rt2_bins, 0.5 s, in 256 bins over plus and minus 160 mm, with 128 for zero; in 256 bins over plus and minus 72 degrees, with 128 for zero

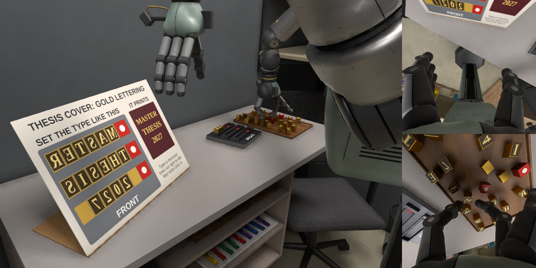R 338 -591 904, -4 -5 -100, -72 -69 7, 23, tips 0 -21 145, 23 102 129, 0 19 146, -23 101 131. L 408 51 1179, 0 0 -100, 0 -100 0, 126, tips 0 76 145, 23 -74 147, 0 -74 147, -23 -74 147. Base. Camera 147 613 1316, 35 -85 -39, -92 -38 1

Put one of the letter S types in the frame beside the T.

0 128 128 114 128 128 129 209 128 128 128 128 128 128 128 128 128 128 128 128 128 128 128 128 128 128 0 128 128 128 128 128 128 128 128 128 128 128 128 128 128 128
